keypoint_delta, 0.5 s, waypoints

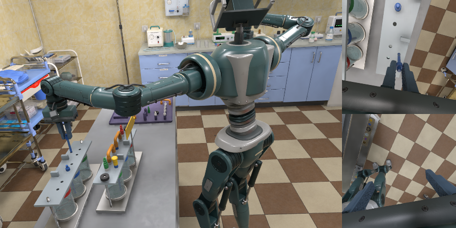R 408 392 1498, 0 100 0, 78 0 63, 110. L -436 506 835, 0 100 0, -100 0 0, 14. Base. Camera 731, -3 46 89, 100 5 0

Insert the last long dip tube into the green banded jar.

R500500500 L500564500504499500495499500 B500500500
